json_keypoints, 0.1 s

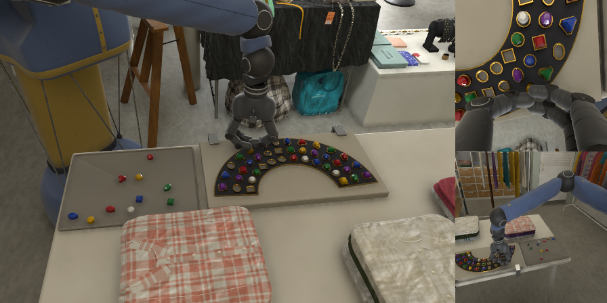R 810 112 14, 0 0 -100, -81 -59 0, 0, tips 0 -6 154, 15 5 155, -15 4 157. Base. Camera 1339 -530 725, -52 54 -66, 70 71 3
{"arm": {"points": [809.2, 112.8, 133.6, 817.6, 118.2, 13.6, 801.5, 106.4, 13.6], "thumb": [0.0, -6.0, 153.7], "index": [15.2, 4.7, 155.0], "middle": [-15.2, 4.0, 157.5]}, "base": [0.0, 0.0, 0.000]}

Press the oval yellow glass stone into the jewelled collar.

{"arm": {"points": [809.6, 111.7, 117.0, 816.9, 117.3, -3.1, 800.7, 105.3, -3.0], "thumb": [0.0, -1.2, 153.8], "index": [15.2, 0.4, 156.3], "middle": [-15.2, -0.4, 155.8]}}
